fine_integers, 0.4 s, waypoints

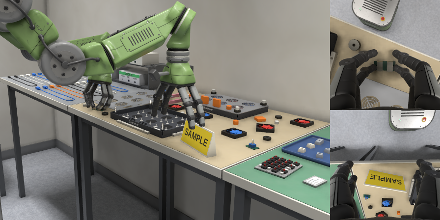R 361 -284 112, 0 0 -100, 0 100 0, 126, tips 18 -74 147, 18 74 147, -18 74 147, -18 -74 147. L 440 267 22, -28 -11 -95, -34 94 0, 30, tips 18 22 146, 18 -23 146, -18 -27 147, -18 27 146. Base. Camera -286 -959 382, 64 72 -26, 75 -66 1
36070,-28412,11189,8,-31399,2,12610,1842,-7384,14667,1842,7365,14673,-1842,7365,14673,-1842,-7365,14673,44019,26660,2155,4933,-27977,810,2986,1842,2248,14641,1842,-2338,14634,-1842,-2668,14650,-1842,2670,14630,0,0,0

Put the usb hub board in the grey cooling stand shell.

36051,-28378,11232,6,-31397,-2,12610,1842,-7381,14669,1842,7362,14675,-1842,7362,14675,-1842,-7362,14675,43869,23567,8124,3743,-28143,739,3286,1842,2490,14673,1842,-2395,14662,-1842,-2424,14649,-1842,2397,14629,-11,9,1
